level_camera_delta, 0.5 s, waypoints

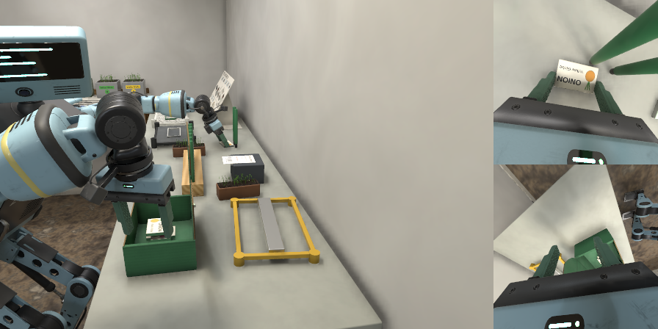R -174 335 557, 6 98 18, -98 2 18, 66. L -106 510 1624, 42 89 17, 37 0 -93, 74. Base. Camera 1307, 0 36 93, 100 0 0

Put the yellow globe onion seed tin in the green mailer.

L483425496500500500490 B500500500
